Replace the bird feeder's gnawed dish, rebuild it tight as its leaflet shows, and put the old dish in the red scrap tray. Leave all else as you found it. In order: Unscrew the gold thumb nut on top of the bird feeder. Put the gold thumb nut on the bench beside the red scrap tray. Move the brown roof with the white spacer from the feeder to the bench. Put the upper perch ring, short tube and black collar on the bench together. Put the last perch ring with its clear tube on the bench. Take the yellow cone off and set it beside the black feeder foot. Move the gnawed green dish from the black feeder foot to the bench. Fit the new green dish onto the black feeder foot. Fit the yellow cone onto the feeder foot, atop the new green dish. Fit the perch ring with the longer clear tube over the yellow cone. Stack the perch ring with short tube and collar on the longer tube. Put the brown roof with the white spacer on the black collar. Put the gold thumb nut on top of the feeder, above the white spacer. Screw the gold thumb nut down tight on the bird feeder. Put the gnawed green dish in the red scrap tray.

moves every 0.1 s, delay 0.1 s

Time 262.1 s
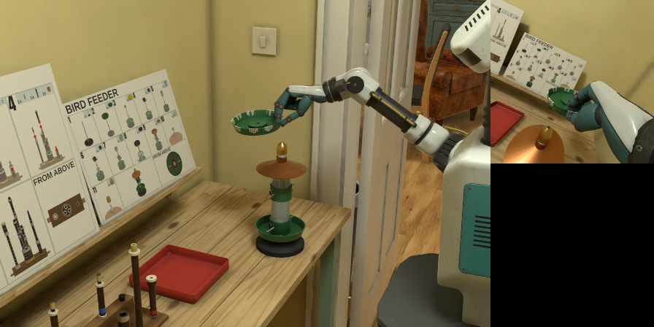C521 R523622648445583492421451536000t514542623i524552626m506553625r490543556l478541551e625634603

R464515459501496502500
R464516459501496501500
R467515461501496501500
R471513466501497501500
R477510471501497501500
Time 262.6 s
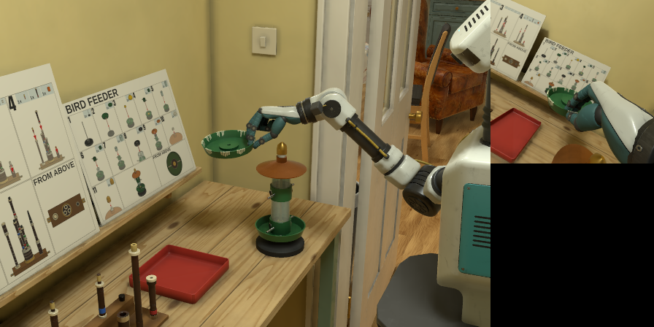C521 R505631629444582489420449530000t514542623i524552626m506553625r490543556l478541551e606650591

R482507478
R487506483500499501500
R491503489500499501500
R495501493
hold
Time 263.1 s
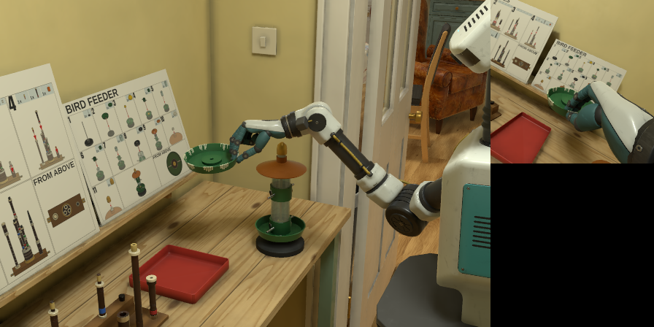C521 R497635620443581488419448527000t514542623i524552626m506553625r490543556l478541551e599655585

hold
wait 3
R501499498
hold
Rt508541473i493474486
hold
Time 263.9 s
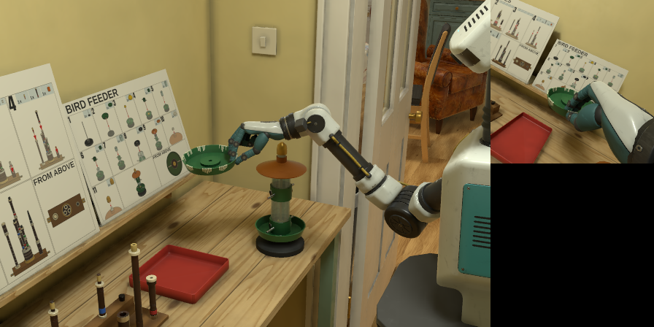C521 R497635620443581488419448527000t514542623i524552626m506553625r490543556l478541551e599655584

hold
B501504500
B505515500
B510530500
B515543500
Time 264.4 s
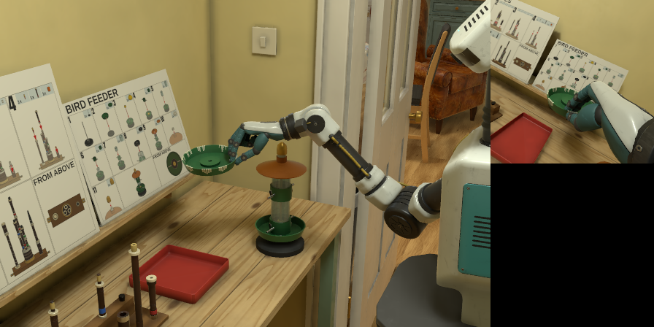C521 R495636618443581487419447528000t514541623i524552626m506553625r490543556l478541551e594655580

B517550499
B517550499
B515543500
B511530500
R506499505 B505514500
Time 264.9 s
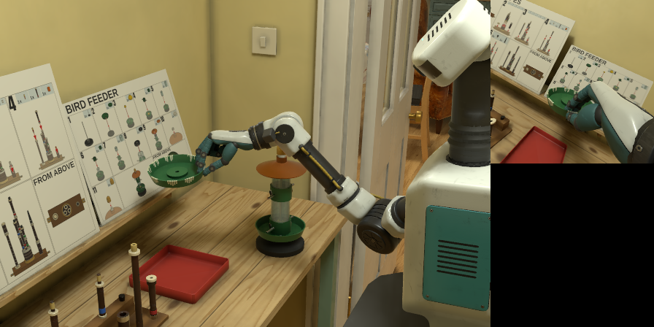C521 R475635598443582488419448527000t514541623i524552626m506553625r490543556l478541551e578655564

hold
hold
hold
hold
hold
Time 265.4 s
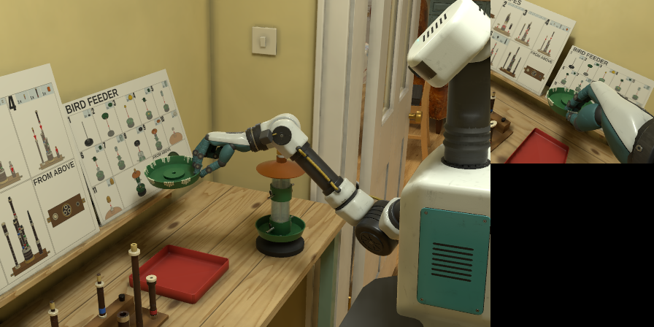C521 R476636599443581488419448528000t514541623i524552626m506553625r490543556l478541551e577655563

hold
hold
hold
hold
hold
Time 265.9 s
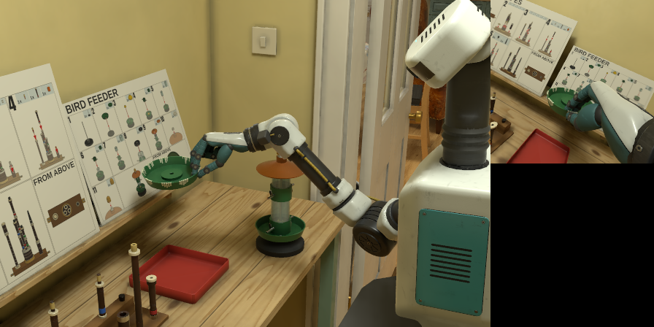C521 R475635599443581488419448527000t514541623i524552626m506553625r490543556l478541551e577655563

R500501498
R500505498
R500514498
R501521498
R501530498
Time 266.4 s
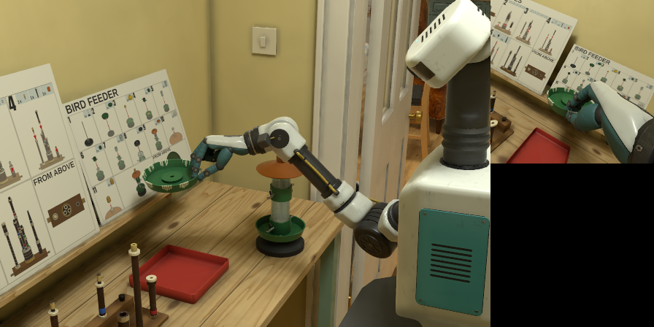C521 R475640598443581488419448527000t514541623i524552626m506553625r490543556l478541551e579657561

R500537498
R500546498t509541474i493474485m498476483
R500553498
R500556498
R500555498
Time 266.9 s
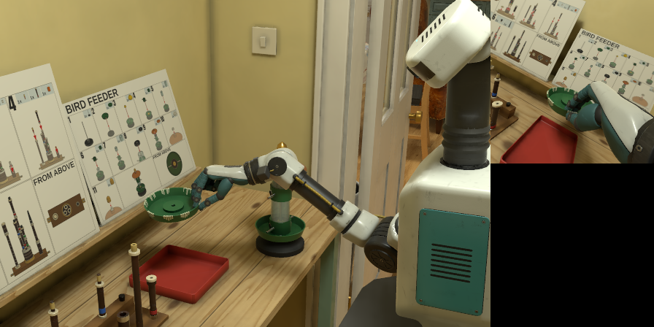C521 R474663598443581488419448527000t515541623i524552626m506553625r490543556l478541551e583664554

R500548499
R500542499
R501533499501500500500
R501527498
R500516498
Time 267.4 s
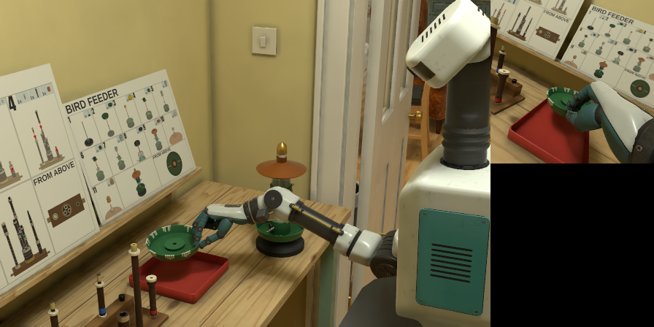C521 R474685598443581488419448527000t515541623i524552626m506553625r490543556l478541551e584668550

R500510498
hold
R501500499
hold
hold
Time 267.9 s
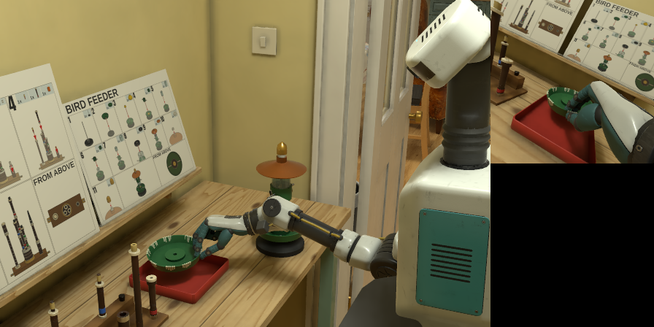C521 R474690598443581488419448527000t515541623i524552626m506553625r490543556l478541551e584668549

R500500499
R500505499
R499513498
R498518499500500499500
R498518499499500496500
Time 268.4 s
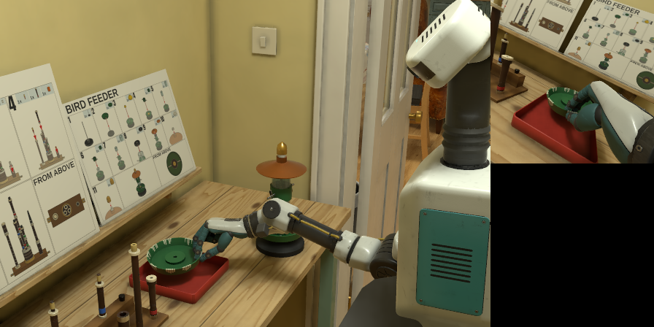C521 R474694598443582488419448527000t515541623i524552626m506553625r490543556l478541551e583668548

R498514499498500493500
R499511499497500490500
R498508499496500489500
R498505499496500489500
R499505499497500490500
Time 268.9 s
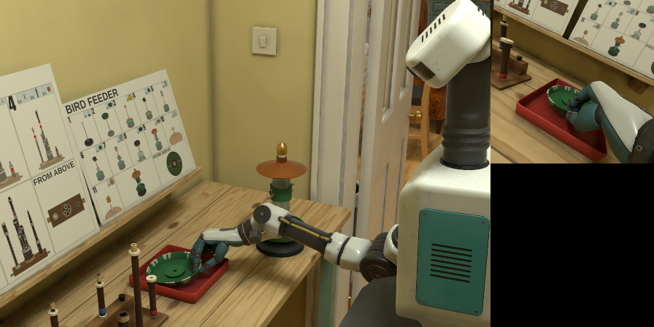C521 R473702598456588483412462529000t515541623i524552626m506552624r490543556l478541551e576666548

R500503500499500493500
R500501499499500496500
R500500499
R500499499500500499500
hold
